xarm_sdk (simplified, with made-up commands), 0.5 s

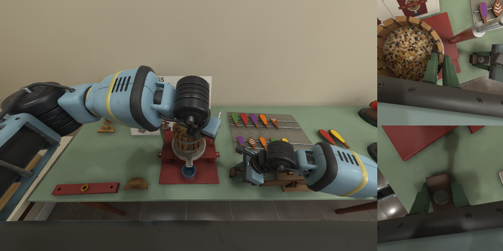R 379 -198 18, 11 35 -93, 95 -30 0, 35. L 448 -47 206, 34 -19 -92, -49 -87 0, 10. Base. Head 0 48. Camera 175 0 549, 67 0 -74, 0 -100 0
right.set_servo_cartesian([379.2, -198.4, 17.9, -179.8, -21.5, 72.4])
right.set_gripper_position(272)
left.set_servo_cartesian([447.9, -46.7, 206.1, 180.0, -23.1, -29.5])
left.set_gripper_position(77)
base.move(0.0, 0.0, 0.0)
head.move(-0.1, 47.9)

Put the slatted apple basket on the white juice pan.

right.set_servo_cartesian([378.8, -198.0, 18.0, -179.8, -21.5, 72.4])
right.set_gripper_position(195)
left.set_servo_cartesian([448.3, -47.2, 198.8, 180.8, -23.2, -30.3])
left.set_gripper_position(1)
base.move(0.0, 0.1, 0.0)
